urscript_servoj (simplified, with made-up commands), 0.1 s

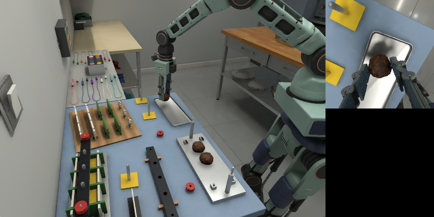R joints 7 51 -21 80 21 51 -3, 586 -203 62, 2 0 -100, -51 -86 -1, 45. Torso joints 439. Base. Camera 556 768 586, 3 -85 -53, -100 -4 1
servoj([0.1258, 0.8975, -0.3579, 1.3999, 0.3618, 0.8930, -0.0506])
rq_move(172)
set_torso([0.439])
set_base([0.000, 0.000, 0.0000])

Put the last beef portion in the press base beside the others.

servoj([0.0480, 0.8089, -0.3798, 1.4968, 0.3468, 0.8949, 0.0220])
rq_move(177)
